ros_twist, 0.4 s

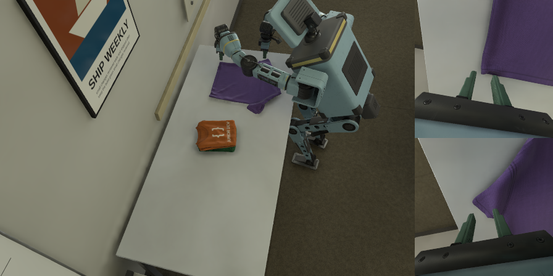R 441 -64 67, 0 1 -100, -23 97 1, 37. L 693 59 70, 6 1 -100, -22 98 -1, 32. Base. Camera -147 1505 1638, 33 -45 -83, -88 -47 -10

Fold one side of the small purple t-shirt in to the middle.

right_twist: {linear: {x: -0.003, y: 0.003, z: -0.017}, angular: {x: 0.00, y: 0.00, z: 0.00}}
right_gripper: {position: 0.037}
left_twist: {linear: {x: -0.004, y: 0.008, z: -0.016}, angular: {x: 0.00, y: 0.00, z: 0.00}}
left_gripper: {position: 0.032}
cmd_vel: {linear: {x: 0.000, y: 0.000}, angular: {z: 0.000}}
